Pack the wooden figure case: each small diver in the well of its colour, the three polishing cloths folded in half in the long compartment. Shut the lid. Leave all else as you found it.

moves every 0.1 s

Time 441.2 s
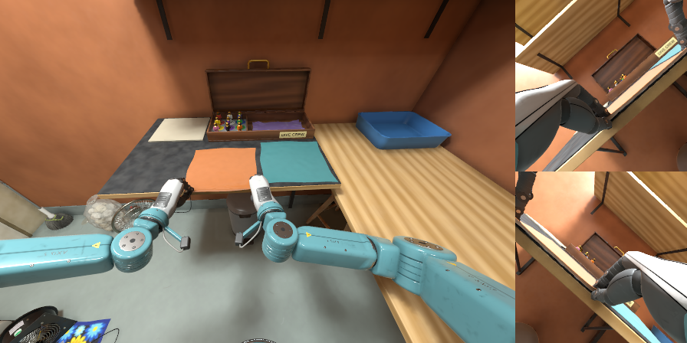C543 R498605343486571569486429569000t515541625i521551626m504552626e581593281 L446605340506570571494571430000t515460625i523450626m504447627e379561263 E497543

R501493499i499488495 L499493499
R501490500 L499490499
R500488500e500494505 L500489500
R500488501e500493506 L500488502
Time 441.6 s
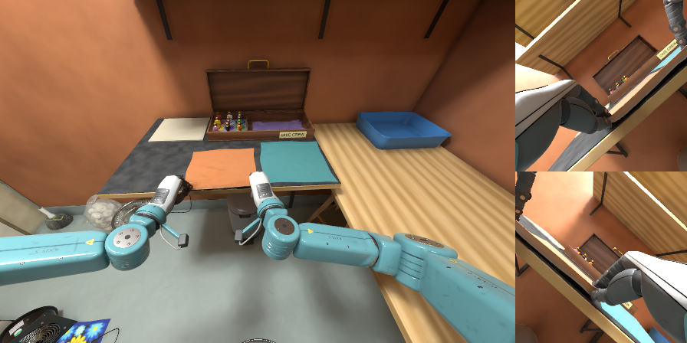C543 R498601343486571569486429569000t515542625i521552626m504551626e581592282 L446601340506571570494571430000t515459625i523451625m504451625e378560262 E497543

R500488502 L500488502
R500489503 L500488503
R499488503 L500489503
R499489504 L500490504
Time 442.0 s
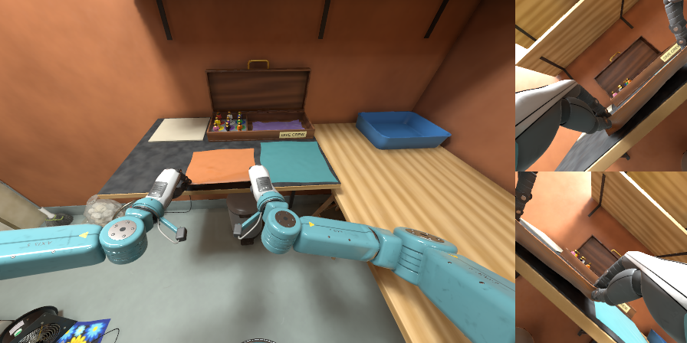C543 R498596344486571569486429570000t515542625i521552626m504551626e581590284 L446596341506571570495571430000t515459625i523451625m504452625e377557262 E497543

R500490504 L500491504
R500494503 L500493504
R500496502 L500495503
hold
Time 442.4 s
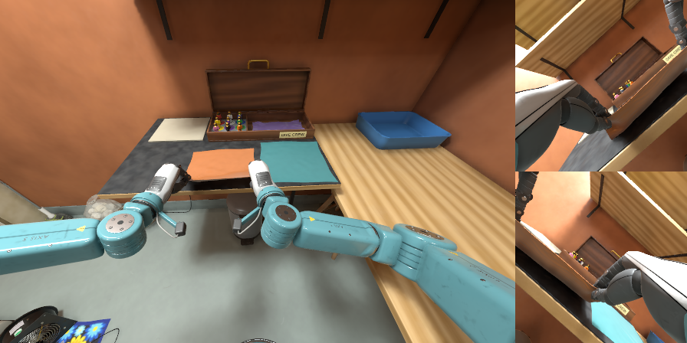C543 R498594345486571569486430570000t515542625i521552626m504551626e580589286 L446593342506571571494571430000t515459625i523451625m504452625e377556263 E497543

R500499501
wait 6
L500501499
hold
hold
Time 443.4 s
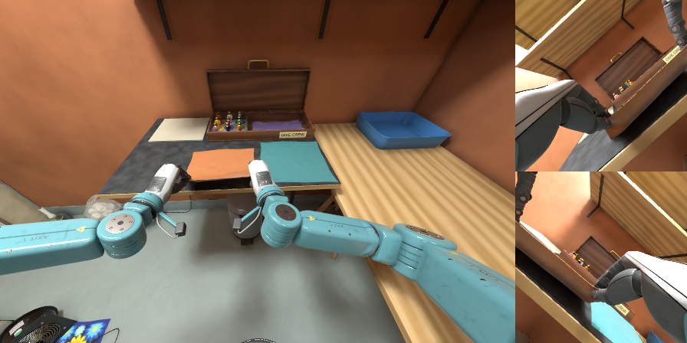C543 R498593346486571569486429570000t515542625i521552626m504551626e580589286 L446594342506571571494571430000t515459625i523451625m504452625e377556263 E497543

hold
R500497501 L500497502
R500493503 L499493503
R499487505 L499487506499500500500e499490502
R499484507499500500500 L500483507e500487504
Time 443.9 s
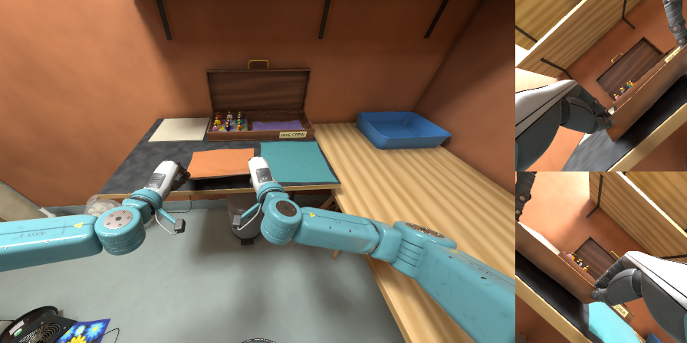C543 R498591347486571569486429570000t515542625i521552626m504551626e580588287 L446591343506571570495571429000t515459625i523451625m504452625e377554263 E497543

R499480509 L500480509499500500500
R499478510499500500500e497486511 L500479509499500500500
R499478509 L499478510499500500500
R500478510499500500500 L499478510499500500500
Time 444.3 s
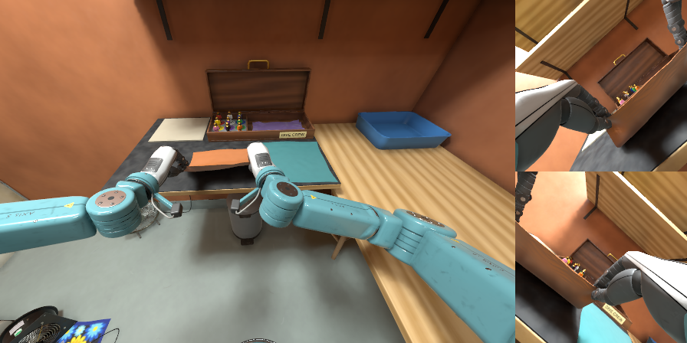C543 R497582351486572568486430570000t515542625i521552626m504551626e578583291 L446582347506572569495569428000t515459625i523451625m504452625e377549264 E497543

R500478510 L500478510
R499477510499500499500 L500477510499500500500
R499477510499500499500 L500477510499500500500
R499477510499500500500e496484510 L500478510
